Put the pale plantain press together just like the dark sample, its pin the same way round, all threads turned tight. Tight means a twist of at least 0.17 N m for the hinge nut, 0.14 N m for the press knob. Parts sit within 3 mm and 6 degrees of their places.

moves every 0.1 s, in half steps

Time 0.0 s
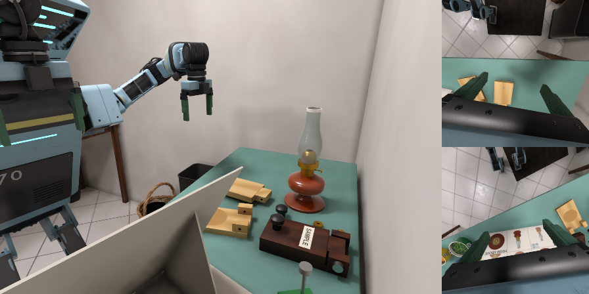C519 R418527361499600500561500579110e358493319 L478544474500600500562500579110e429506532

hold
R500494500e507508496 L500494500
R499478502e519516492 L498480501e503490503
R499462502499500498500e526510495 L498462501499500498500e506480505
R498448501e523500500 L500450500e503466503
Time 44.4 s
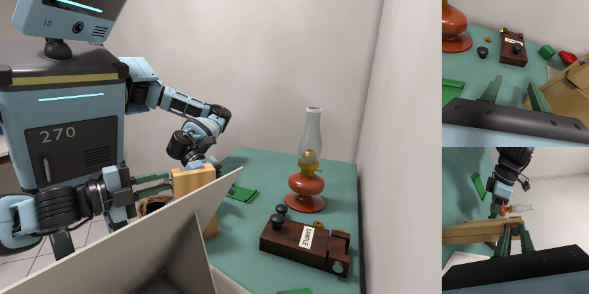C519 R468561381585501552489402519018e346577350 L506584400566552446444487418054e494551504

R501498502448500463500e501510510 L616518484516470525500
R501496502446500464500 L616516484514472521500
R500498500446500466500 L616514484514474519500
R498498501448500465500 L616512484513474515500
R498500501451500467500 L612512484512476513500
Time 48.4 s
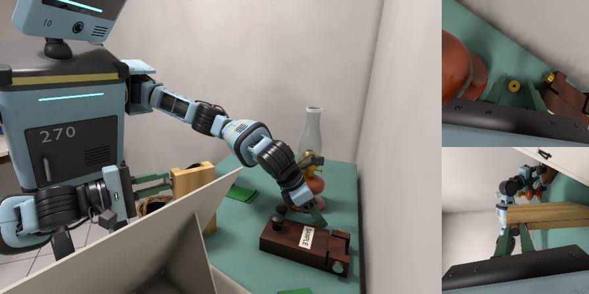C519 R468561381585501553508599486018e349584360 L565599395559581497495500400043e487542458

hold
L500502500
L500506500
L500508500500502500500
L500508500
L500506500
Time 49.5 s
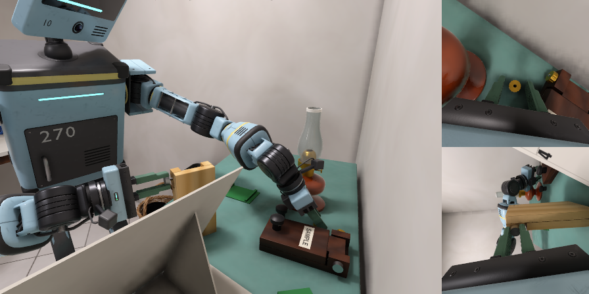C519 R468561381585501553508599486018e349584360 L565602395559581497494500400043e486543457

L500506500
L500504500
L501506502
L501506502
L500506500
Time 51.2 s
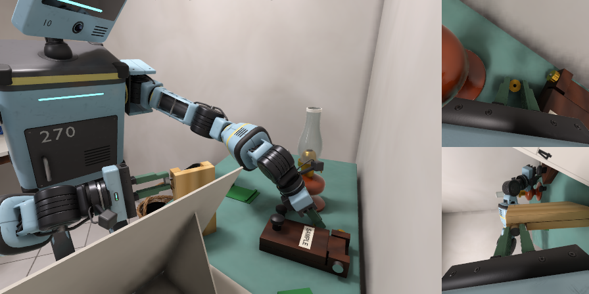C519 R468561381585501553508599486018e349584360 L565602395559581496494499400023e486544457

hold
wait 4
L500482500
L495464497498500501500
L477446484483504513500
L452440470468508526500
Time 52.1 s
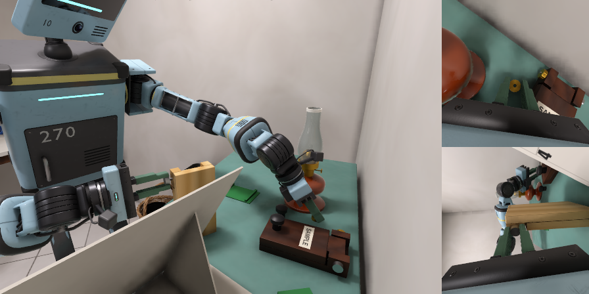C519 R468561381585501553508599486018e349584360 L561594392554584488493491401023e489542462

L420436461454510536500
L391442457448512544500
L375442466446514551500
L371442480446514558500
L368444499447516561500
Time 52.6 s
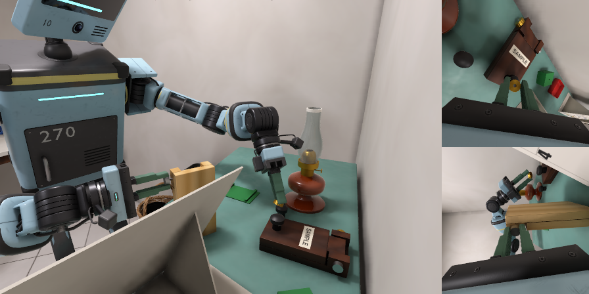C519 R468561381585501553508599486018e349584360 L532578384513582444499444417022e494548482

L369446516450518565500
L373448535453518568500e486544587
L381450550456520569500
L403458547462520563500
L429470535470518553500
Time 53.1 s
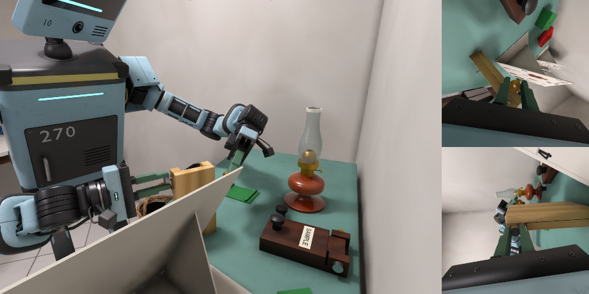C519 R468561381585501552507599486018e349584360 L502566394463547420528423442022e490560503

L461484518482512530500
hold
L498498501499502502500
hold
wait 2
L499498502
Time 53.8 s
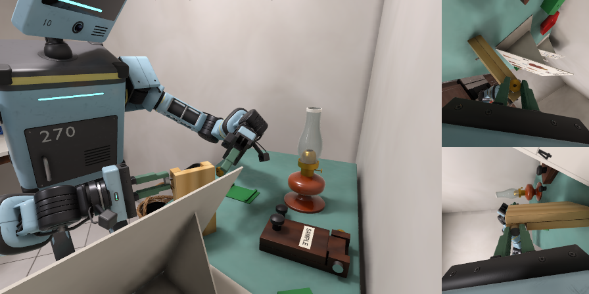C519 R468561381585501553507599486018e349584360 L499564396456539419533423446022e487563505

L499496504
L497494505501502502500
L495494506
L495494506501502502500
L495496506
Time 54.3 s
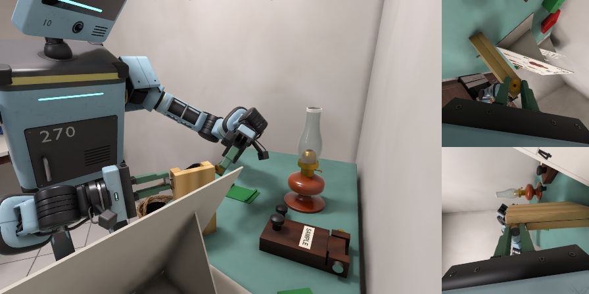C519 R468561381585501553507599486018e349584360 L499563397455538419533423445022e487563506

L495496504
L494496502501502502500
L493496498
L493498496
L493500496
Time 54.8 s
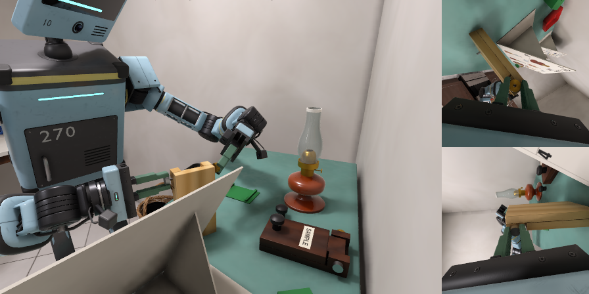C519 R468561381585501553507599486018e349584360 L497562397454538420533424444022e488563506

L494500495
L494500495
L495498497
L495500497
L495500497
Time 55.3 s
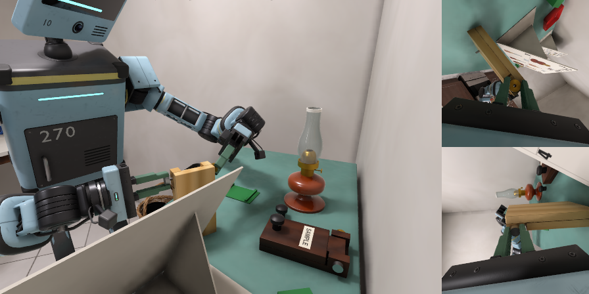C519 R468561381585501553507599486018e349584360 L495562396454538420533424444022e487563506

L494500495
L494498495
R500500500 L500500500
hold
hold
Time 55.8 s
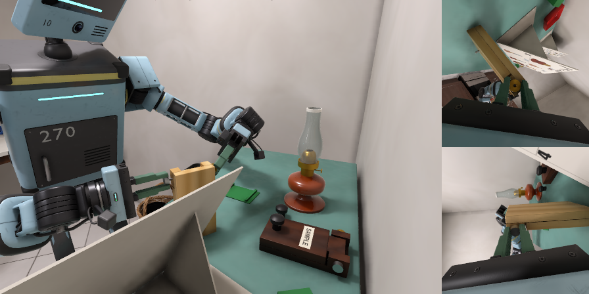C519 R467561381585501553508599486018e348584360 L495562396454538420533424444022e487563505

hold
hold
hold
L510498507499500498500
L520500511
L521508502499498498500
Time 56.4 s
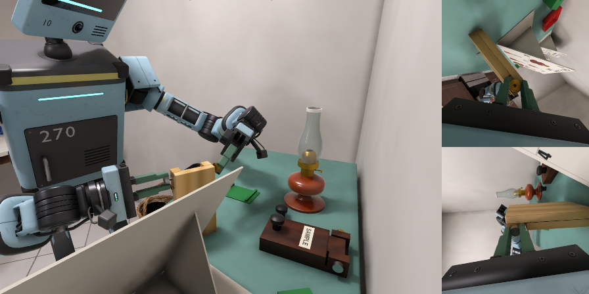C519 R468561381585501553507599486018e348584360 L498562397454539420532423445022e487563506

L516516489499494496500
L509512489
hold
hold
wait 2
R502500501
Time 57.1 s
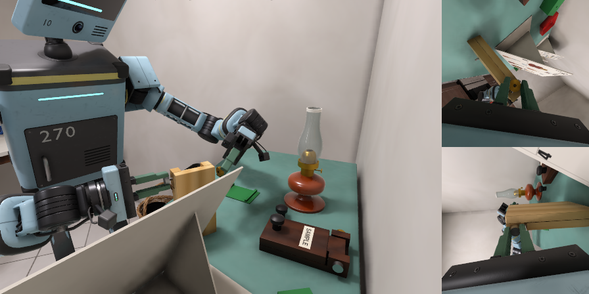C519 R468561381585501553507599486018e348584360 L499564395457539419533423446022e487563505

R505500503
R505500503
R505500503
hold
R502500501
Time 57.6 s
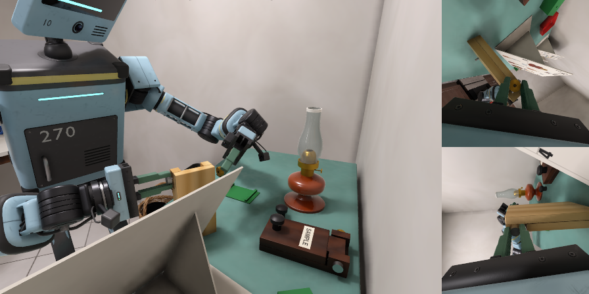C519 R469561382585501553507599486018e350584361 L499564395457539419533423446022e487563505

R505500503
hold
hold
hold
L507502494501506502500
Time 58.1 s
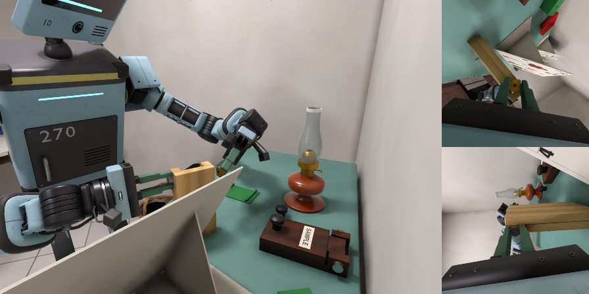C519 R469561382585501553507599486018e350584361 L500564395456539419532423445022e487563505

L510504493501512504500
L507502494
hold
L500498500
hold
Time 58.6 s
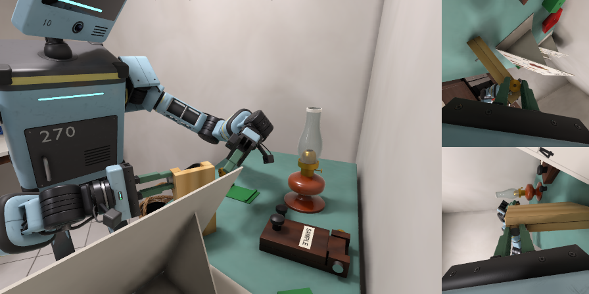C519 R469561382585501553507599486018e350584361 L501565394452539421531423444022e488563501

hold
L499498502
L496496507
L495494510
L494494508500502500500
L493494506
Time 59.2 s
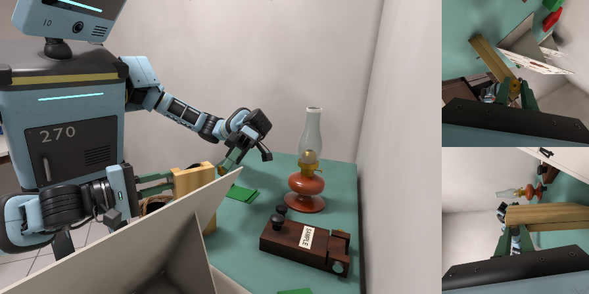C519 R469561382585501553507599486018e350584361 L500563396452539421531423443022e488563503

L493494506
L493496504
L492498502
L492498500
L493498498
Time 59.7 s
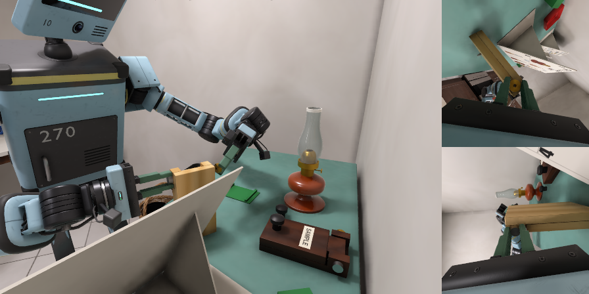C519 R469561382585501553507599486018e350584361 L498562397451539422531423443022e488563504

L493498496
L494500495
L495500497
L495500497
L493498496
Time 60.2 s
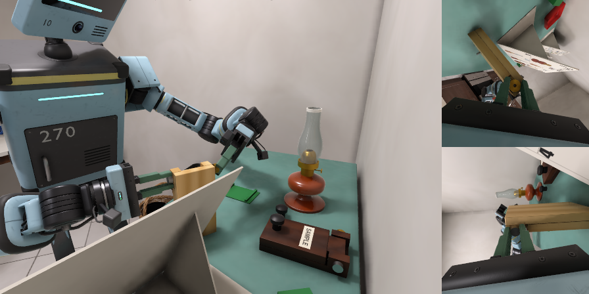C519 R469561382585501553508599486018e350584361 L496562396451539422530423443022e488563504

L494498495
L495498497
L495498497
L493498496
L494498495
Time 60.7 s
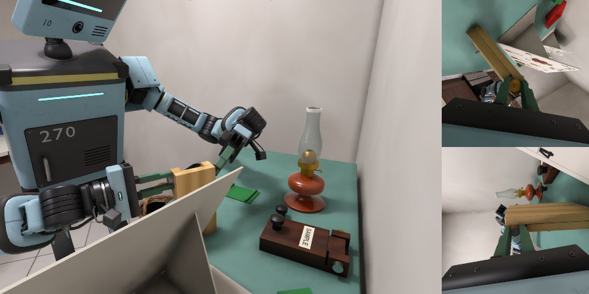C519 R469561382585501552508599486018e350584361 L495562395452539422531424443023e487563503

L501500502
hold
hold
hold
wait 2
R500500500542500523500 L500498500
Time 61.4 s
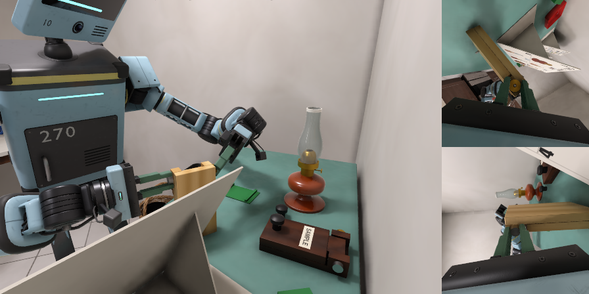C519 R469561382585501553508599486018e350584361 L495562395451538422531423443022e487563503

R500500500582498545500
R500502500599498552500
R498502501599498554500e494502500
R498502501599498554500
R498502501599498554500
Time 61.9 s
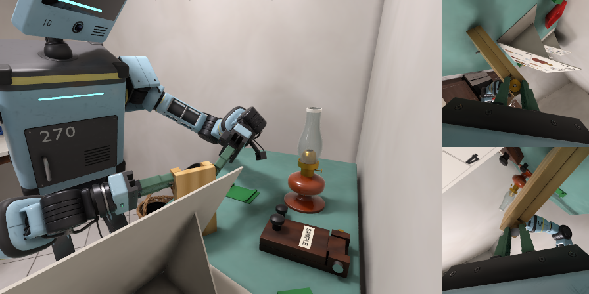C519 R469561382586496552465569563018e349585362 L495562395451539422530424443022e487563503

R498502501599498554500e490498493
R498502501599496554500
R498502501597496555500
R499502502595496553500
R497502503594496551500e487480470
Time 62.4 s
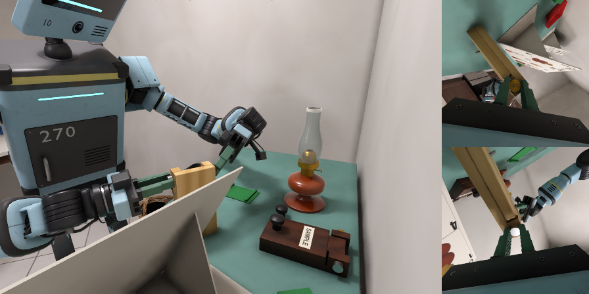C519 R469561382588494547453472584018e347584359 L495562395451539422530424443022e487563503

R497502503592498550500
R497500503589496549500
R497500503587496547500e494472466
R497500505587496547500
R497498503587496547500
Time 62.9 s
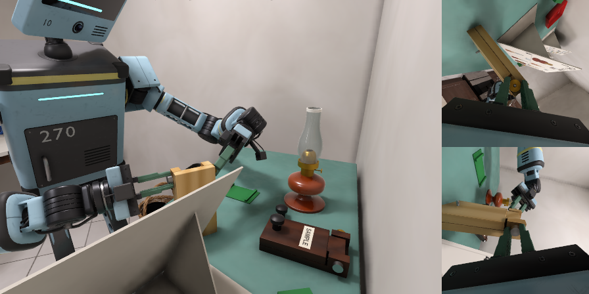C519 R469561383590496543483406528018e345576350 L495562395451539422530424443022e487563503

R497498503587496547500
R499498502589496549500e502458464
R499498502591496548500
R499496502594496551500
R499496502597496553500 L500498500
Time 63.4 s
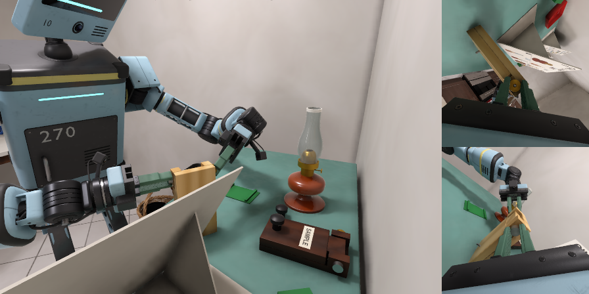C519 R469561383590501544527419448018e345566341 L495562395451539422530424443022e488563503

R498498501597496555500
R500498500599498554500
R500500500600498556500
R499500498597498555500
R499500498597498555500e505478490
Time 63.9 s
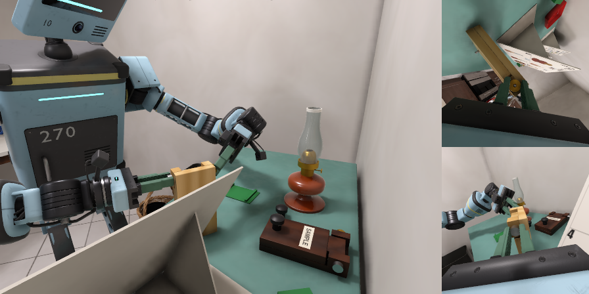C519 R469560383588504548547511413018e347558337 L495562395451539422531424443022e487563503

R499500498594498551500
R501500498560498534500
R499500498523500514500
hold
hold
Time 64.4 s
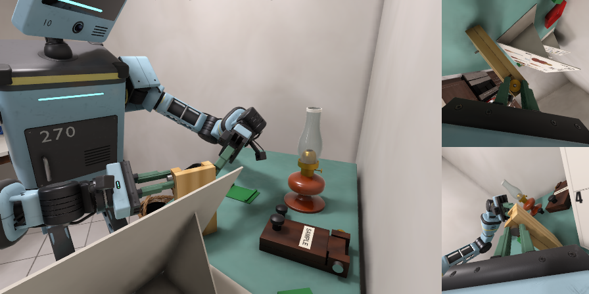C519 R469560383586503551539560430018e347556336 L495562395451538422531423443022e487563503

hold
hold
R498502501501504496511
R498504499497506488500
R496502499462504470500
R498500501419502453500
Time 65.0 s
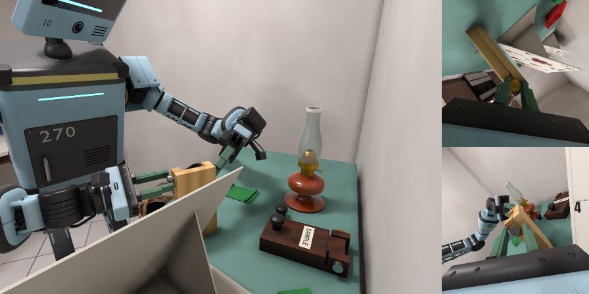C519 R469561382588499548545539419029e346562339 L495562395451539422530424443022e487563503

R501500502401502446500
R501500502398500443500e499528519
R500500500398502443500
R500498500398502443500
R501498502398502445500
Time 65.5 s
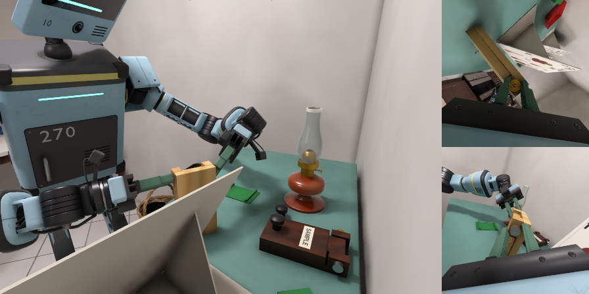C519 R469561382587499548536435433029e345570344 L495562395451539422530424443022e487563503

R500500500398502445500
R498500501396502443500
R500502500396502443500e500522521
R500500500398502443500
R499498498398502443500
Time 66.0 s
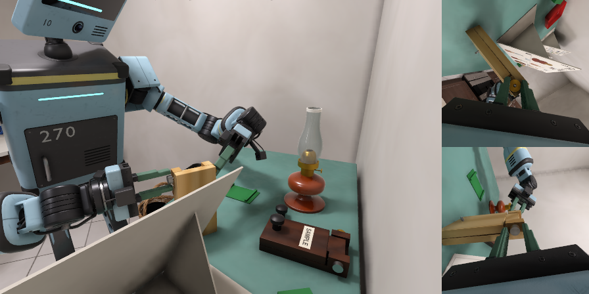C519 R469561382588499548488403520029e346577351 L495562395451539422530423443022e487563503

R500500500396502445500e502514514
R501498502396502443500
R500500500398502443500
R500500500398502443500e501508510
R500500500396502443500
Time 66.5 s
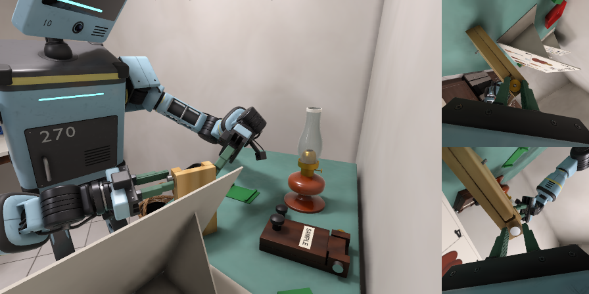C519 R469561382587499549452477585029e346581355 L495562395451539422530424443022e488563503

R500500500396502443500
R498502501398504445500
R500498500398504443500
R500500500396502443500e501502504
R500500500399502446500
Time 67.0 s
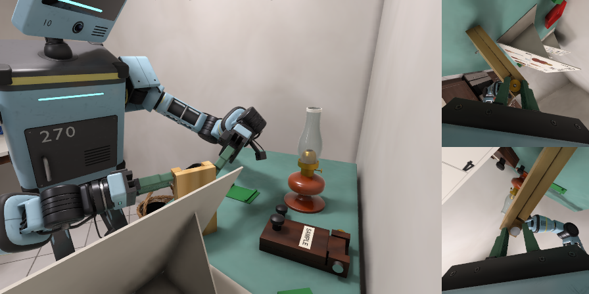C519 R469561382588499548469576557029e347583358 L495562395451539422530424443022e487563503

R500500500416502454500
R500500500435502465471
R500500500465502479500
R498498501488500493500
hold
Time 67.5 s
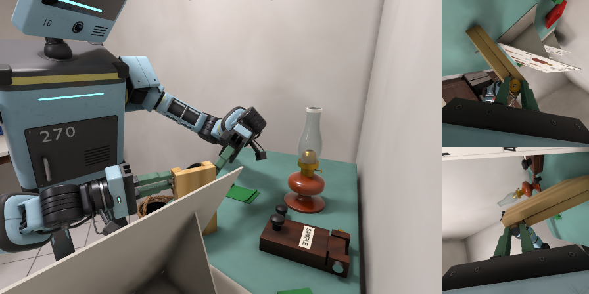C519 R469561382588499548489597522018e347583359 L495562395451539422530423443022e487563503

R500500500507500504500
R501500502542498523500
R500500500579498543500e500494492
R500500500597498553500
R500500500599498554500
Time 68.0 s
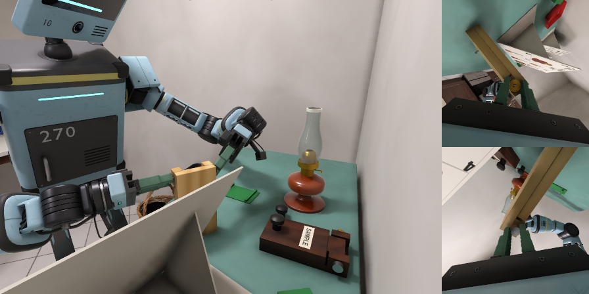C519 R469561382588499548463561570018e347583357 L495562395451539422530424443022e487563503

R498500501599498554500
R498500501599496554500e499490488
R500500500599496554500
R500498500599496554500
R499500502599498554500
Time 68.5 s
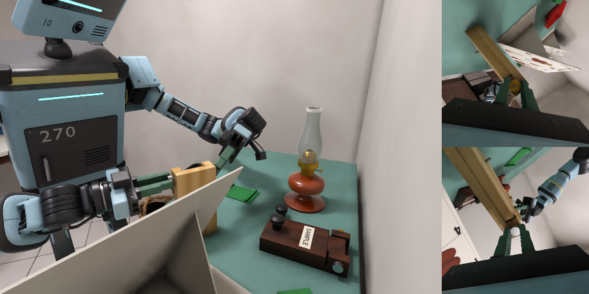C519 R469561382588499548455461581018e346581355 L495562395451539422531424443022e487563503

R499500502600498556500
R498498501602496555500e497486484
R500500500599496554500
R500500500599498554500
R498500501599498554500
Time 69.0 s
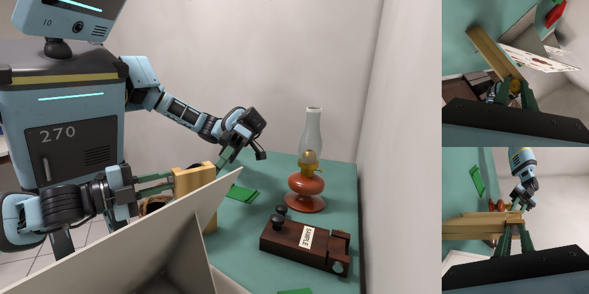C519 R469561382588499548494401509018e346578352 L495562395451539422530424443022e487563503

R498500501599498554500e498480478
R500500500599498554500
R500500500602498555500
R500500500600498556500
R498500501599498554500e498468473
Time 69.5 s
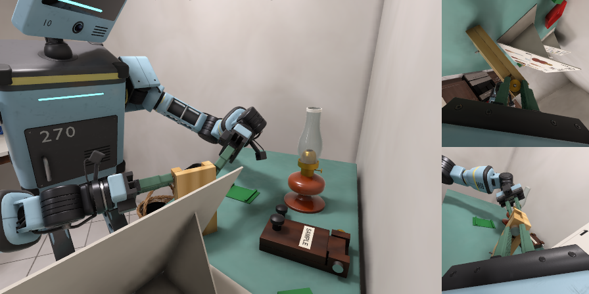C519 R469561382588499548539443428018e345572346 L495562395451539422530424443022e488563503

R498500501599498554500
R500502500600498556500
R500502500600496556500
R498502501599498554500
R498502501590498551500
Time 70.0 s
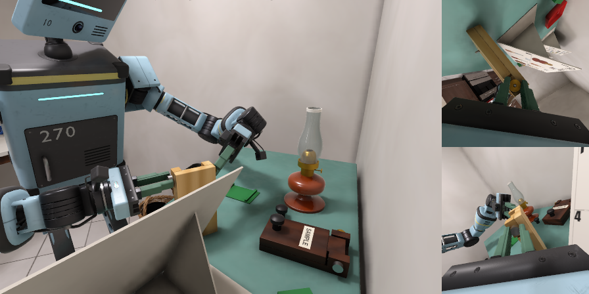C519 R469561383588498548544543421018e346564340 L495562395451539422530424443022e487563503

R499502498558498533500 L499498498
hold
hold
hold
R498502501498500501511
hold
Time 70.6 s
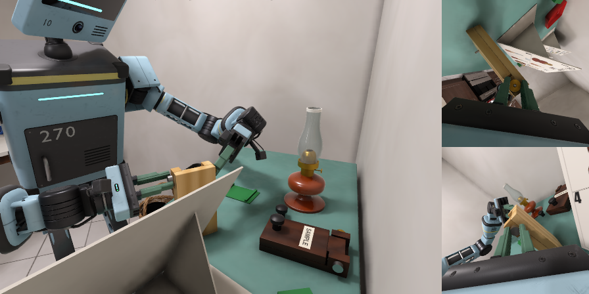C519 R469561382588499548539560430022e346562339 L495562395451539422530423443022e488563503

R500500500
hold
R500498500477500486500
R500498500435500465500
R500500500408502450500
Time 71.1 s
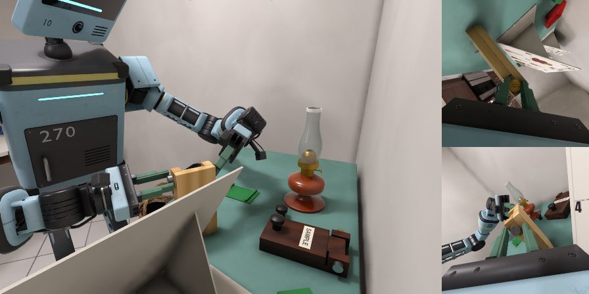C519 R469561382587499549545538419029e346564340 L495562395451539422530423443022e487563503

R500498500398502445500e497526518
R498500501398502443500
R500498500398502443500e499532523
R500502500398502443500
R500498500396502443500
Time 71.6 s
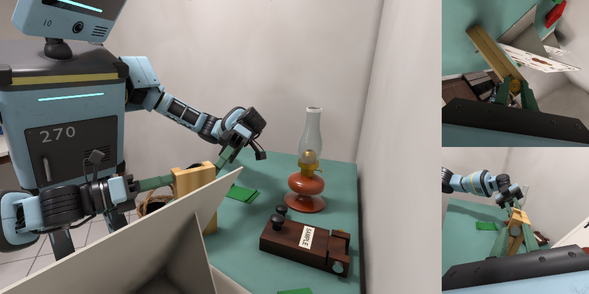C519 R469561382588499548536435433029e345572346 L495562395451539422530423443022e487563503

R500500500396502443500e502522520
R500498500398502443500
R500500500398502445500
R500500500398502443500
R500498500398502443500e502512514
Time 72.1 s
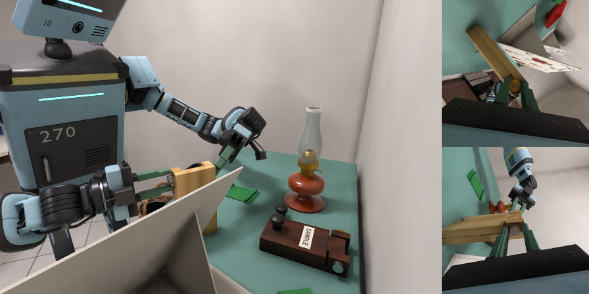C519 R469561382587499549488403520029e346579352 L495562395451539422530423443022e488563503

R500502500396502443500
R500498500396502443500
R500500500398502445500
R500500500398504443500e500506508
R500500500396504443500
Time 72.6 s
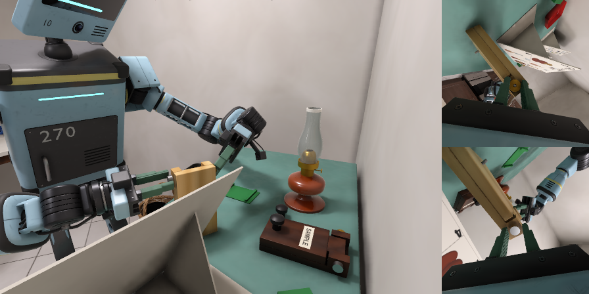C519 R469561382588499548453477585029e347581356 L495562395451539422530423443022e487563503

R498500501396502443500
R498500501396502445500
R500500500396502443500
R500500500396502443500
R500500500408502448500
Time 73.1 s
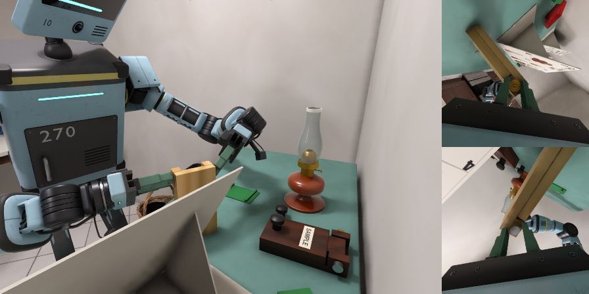C519 R469561382587499548469577556029e347583358 L495562395451539422530423443022e487563503

R500500500425502459500e500500500
R500500500450502473471
R500500500478500488500
R500500500495500497500
hold
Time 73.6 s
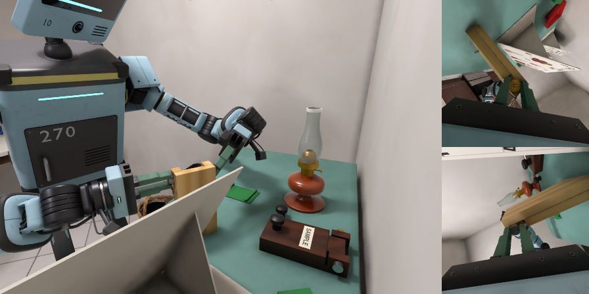C519 R469561382588499548489597522018e347583359 L495562395451539422530423443022e487563503

R500500500522500512500
R500500500562498534500
R500500500589498549500
R500500500599498554500e497494490
R500500500599498554500
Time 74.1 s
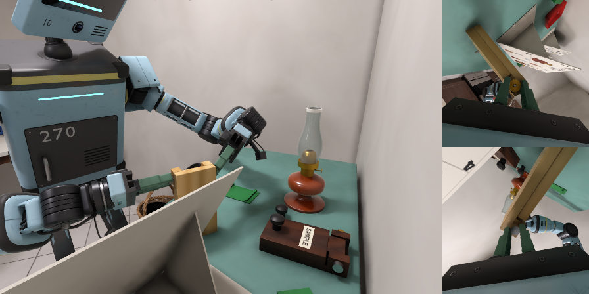C519 R469561382588499548462561570018e347583358 L495562395451539422530424443022e488563503

R500500500599498554500
R500500500600498556500
R500500500600498556500e497490488
R498500501599498554500
R498500501599498554500
